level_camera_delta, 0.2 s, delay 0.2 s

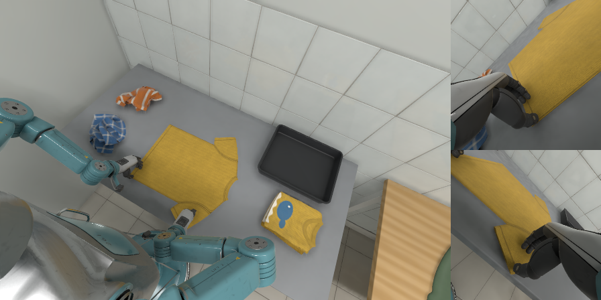R -97 890 137, 0 100 0, 45 0 89, 35, tips 15 22 124, 21 72 125, 4 72 125. L -342 890 355, 0 100 0, -45 0 -89, 35, tips 15 -22 124, 21 -72 125, 4 -72 125. Base. Camera 1692, 6 88 47, 100 -7 0

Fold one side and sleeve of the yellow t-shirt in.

R499506500500500500501t500500500i500500500m500500500 L500506500500500500499t500500500i500500500m500500500
